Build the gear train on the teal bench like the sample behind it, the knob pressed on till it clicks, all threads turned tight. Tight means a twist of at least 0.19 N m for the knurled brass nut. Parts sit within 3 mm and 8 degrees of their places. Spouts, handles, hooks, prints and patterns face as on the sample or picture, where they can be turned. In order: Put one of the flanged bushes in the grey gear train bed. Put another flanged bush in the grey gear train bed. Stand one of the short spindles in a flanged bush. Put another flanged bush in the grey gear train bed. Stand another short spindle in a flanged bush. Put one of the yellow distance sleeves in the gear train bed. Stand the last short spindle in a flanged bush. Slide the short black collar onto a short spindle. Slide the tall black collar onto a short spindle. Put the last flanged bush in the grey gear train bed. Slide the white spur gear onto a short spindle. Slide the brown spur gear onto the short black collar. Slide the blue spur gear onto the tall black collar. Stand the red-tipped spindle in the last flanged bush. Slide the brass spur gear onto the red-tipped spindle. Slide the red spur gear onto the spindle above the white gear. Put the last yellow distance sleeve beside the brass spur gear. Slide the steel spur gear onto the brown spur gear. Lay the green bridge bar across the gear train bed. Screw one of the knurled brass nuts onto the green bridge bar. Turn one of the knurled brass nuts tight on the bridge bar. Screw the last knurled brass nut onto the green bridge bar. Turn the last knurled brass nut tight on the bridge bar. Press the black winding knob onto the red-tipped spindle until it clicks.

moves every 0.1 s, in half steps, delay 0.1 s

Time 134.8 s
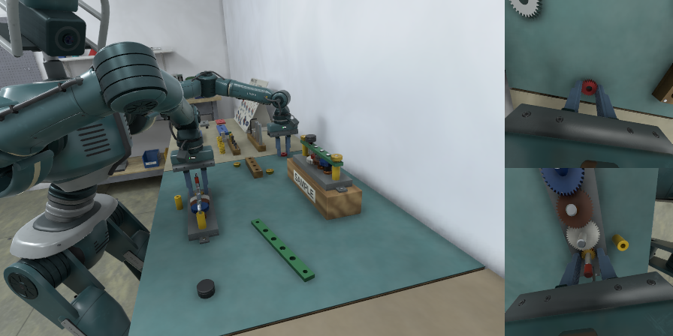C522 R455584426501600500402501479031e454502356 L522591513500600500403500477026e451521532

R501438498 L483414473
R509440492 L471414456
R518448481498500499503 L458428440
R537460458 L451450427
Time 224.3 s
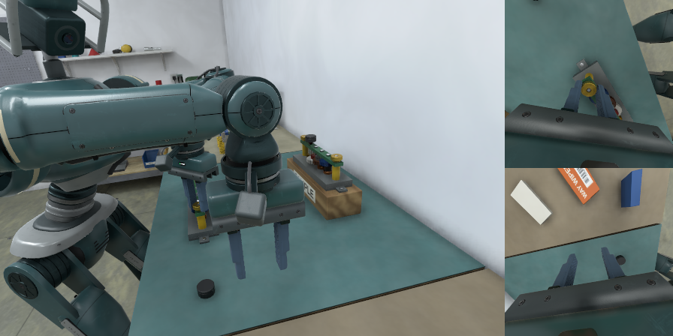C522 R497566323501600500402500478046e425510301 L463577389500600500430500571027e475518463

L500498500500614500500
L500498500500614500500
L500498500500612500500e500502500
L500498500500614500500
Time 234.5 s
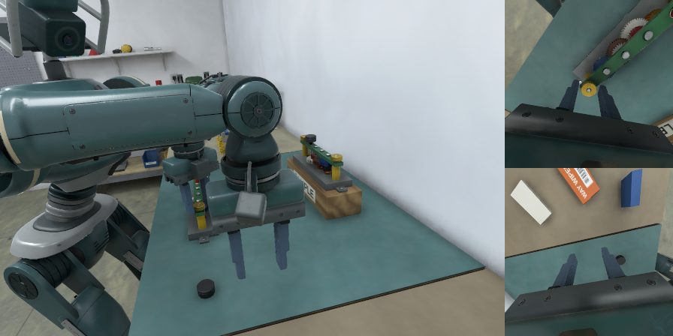C522 R497566323501600500402500478046e425510301 L463578389500600500571500571036e475521463

R470518522 L507468508500482500500
R449530534 L521466522500462500500
R436540544 L532474536500446500524
R430546551 L542480544500436500500
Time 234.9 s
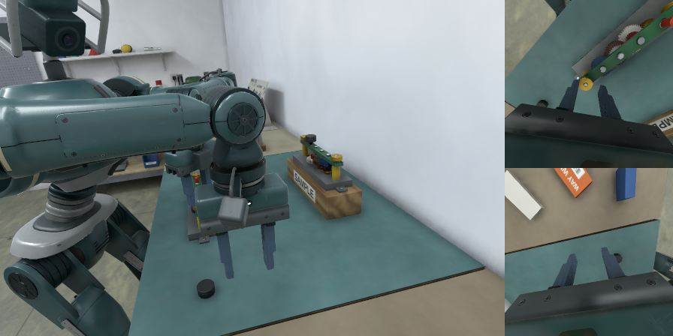C522 R489571329501600499402501478046e420512297 L466572392500600500555500583037e476518468

R430546551 L545484547500434500500
R432548548 L545488547500434500500
R440546542e488506493 L545490547500434500500
R459542528e495506496 L546492548500434500500
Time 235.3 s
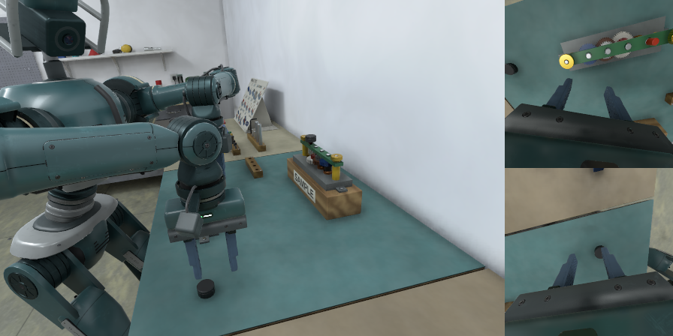C522 R475581340501600499402501478046e416514295 L475569402500600500510500599060e476517478

R480532515 L545492549500436500500
R492520507 L546492548501434498500
L545494547503434500500
L546494548502434501500
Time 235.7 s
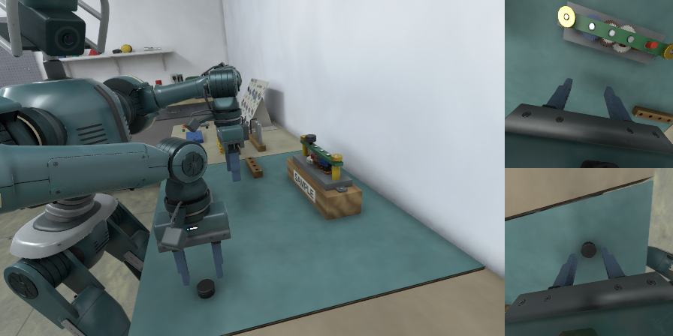C522 R471587343501600499402501479046e416516294 L485567412500600500462500593060e475515487

L543496548500434500500e491490536
L545496549500434500500
L545494547500436500500
L545496547500436500500
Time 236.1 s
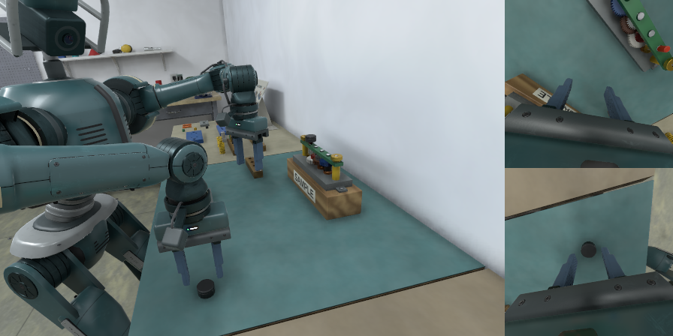C522 R471587343501600499402500478046e416516294 L495566422500600500423500564060e473514495

L545496547501434498500
L546496548501434498500
L545498547500434500500
L543500545500438500500
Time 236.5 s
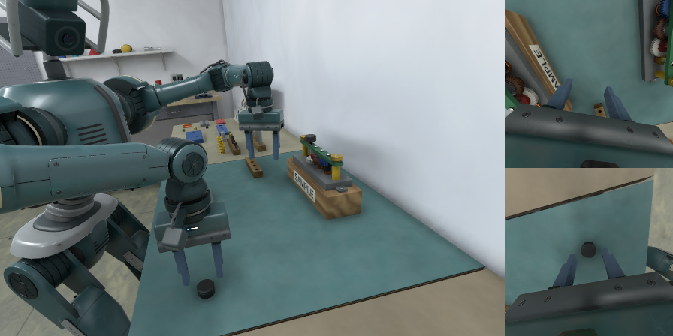C522 R471587343501600499402500478046e416516294 L505565432500600500402500520060e472514500

L540504543500442500500
L530506532501456498500
L518510519501470498500
L508506509500484500500
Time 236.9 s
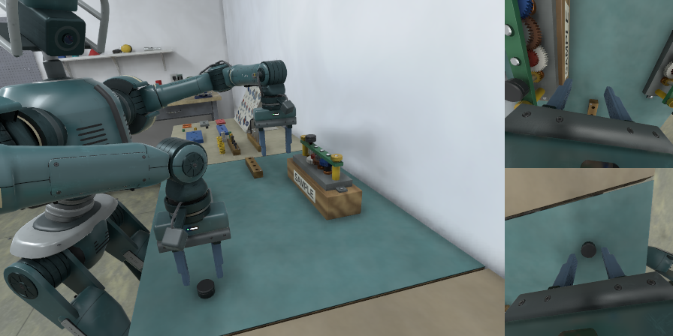C522 R471587343500600499402500478046e416516294 L512566440500600500402500482060e471515502

L503502503
hold
hold
hold
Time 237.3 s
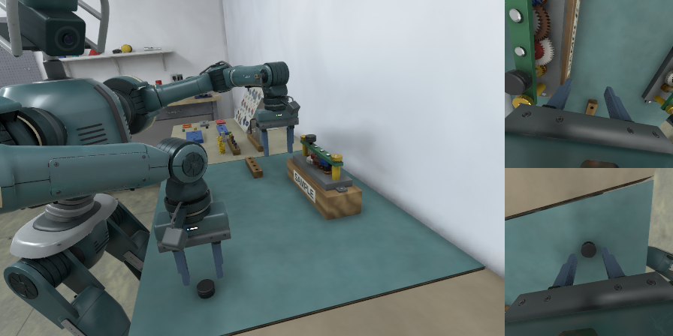C522 R471587343501600499402500478046e416516294 L513567441500600500403500477060e471515502

R500516500
R502530501
R502532501
R500524500
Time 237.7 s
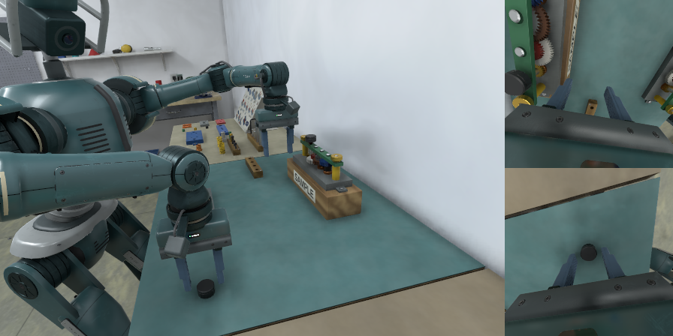C522 R472592343500600499402500478046e417517295 L513567441500600500403500478060e471515502

R500516500
R500508500
R500504500
hold
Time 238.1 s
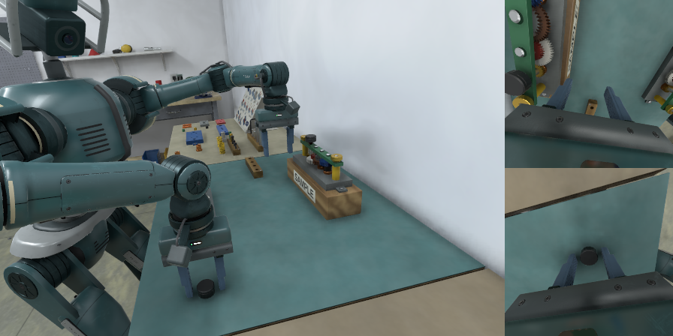C522 R471594343500600499402500478046e418518295 L513567441500600500403500478060e471515502

hold
R500500500500500500460
R500500500500500500460
R500500500500500500460
R500500500500500500466
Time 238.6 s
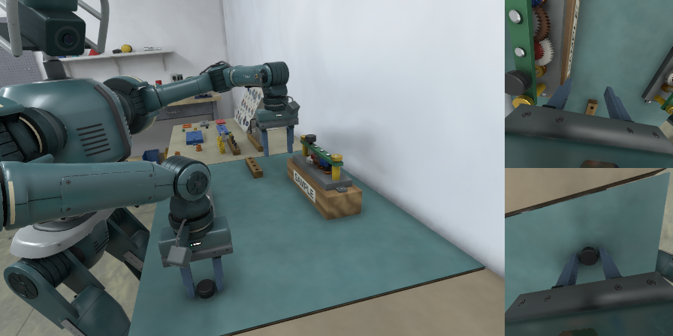C522 R471594343501600499402500478031e418518295 L513567441500600500403500478060e471515502

hold
hold
R500496500
R499478502
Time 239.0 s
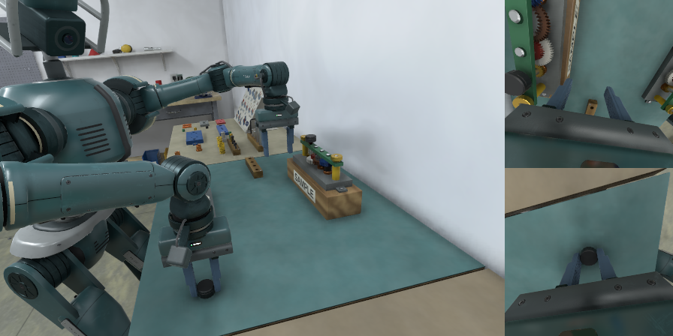C522 R471594343500600499402500478030e418518295 L513567441500600500403500478060e471515502

R499454507
R495430522
R490418541
R485424563e522458523
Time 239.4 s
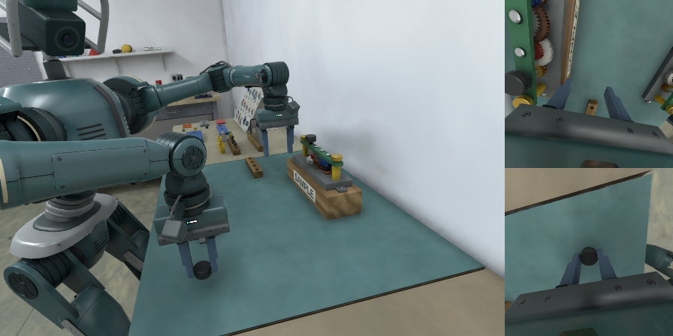C522 R470581348501600500402501479030e418514295 L513567441500600500403500478060e471515502

R483438581e536456535
R480458592
R477472598
R476484602
